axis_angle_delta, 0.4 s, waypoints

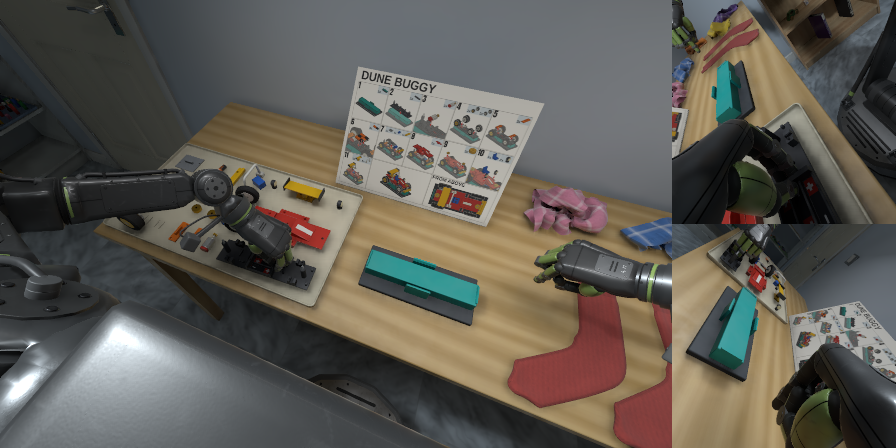R 459 -249 105, 22 22 -95, 20 94 27, 0, tips 21 45 80, 17 48 125, 6 43 75, -10 40 66, -22 39 60. L 321 272 35, 0 1 -100, -2 100 1, 0, tips 15 -39 124, 23 -54 125, 6 -53 125, -10 -40 60, -21 -40 55. Base. Head 22 55. Camera 90 28 624, 53 22 -82, 38 -93 0

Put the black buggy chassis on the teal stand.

right position: 0.0 0.0 0.0; thumb: 0.0 0.0 0.0; index: 0.0 0.1 0.0; middle: 0.0 0.0 0.0; ring: 0.0 0.0 0.0; little: 0.0 0.0 0.0
left position: 0.0 0.0 3.1; rotation: 0.63 0.22 0.74 0.1; thumb: 0.8 -5.0 -3.5; index: -0.5 2.4 -1.4; middle: -0.2 2.7 -1.8; ring: 0.0 -0.1 -0.4; little: 0.0 -0.1 -0.3
base: 0.0 0.0 0.0
